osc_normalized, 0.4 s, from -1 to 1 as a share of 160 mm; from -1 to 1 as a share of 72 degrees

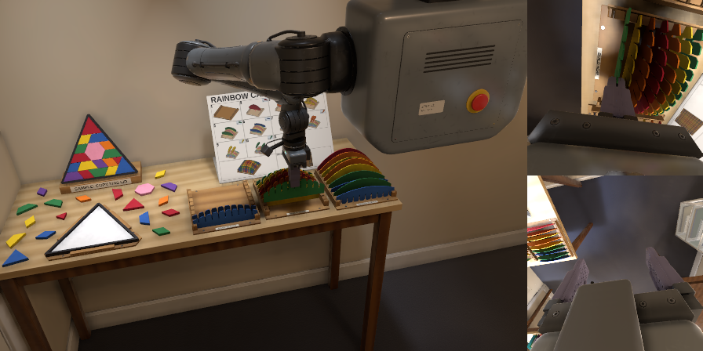R 465 -437 411, 0 0 -100, 0 -100 0, 94. L 340 176 88, -1 0 -100, 100 -1 -1, 1. Base. Camera -777 506 840, 83 -18 -53, -23 -97 -4

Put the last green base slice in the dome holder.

[0.000, 0.000, 0.000, 0.000, 0.000, 0.000, -1.00, 0.002, -0.005, -0.075, 0.000, 0.000, 0.000, 0.99, 0.000, 0.000, 0.000]
